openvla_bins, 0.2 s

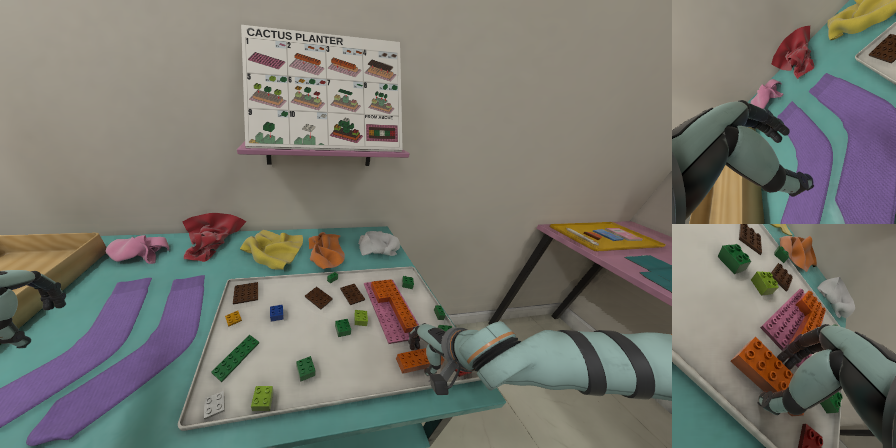R 183 288 483, -5 86 51, -22 -50 83, 41, tips 13 13 104, 17 66 105, 4 67 105. L -444 143 335, -6 86 51, 33 50 -80, 53, tips 13 -6 104, 18 -72 106, 3 -72 105. Base. Head -15 18. Camera 505, 6 -86 -51

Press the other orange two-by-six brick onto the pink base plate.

128 128 128 128 128 128 113 128 131 128 128 125 128 128 125 128 128 128 128 128 128 128 168 128 128 128 128 128 128 128 128 128 128 128 128 128 128
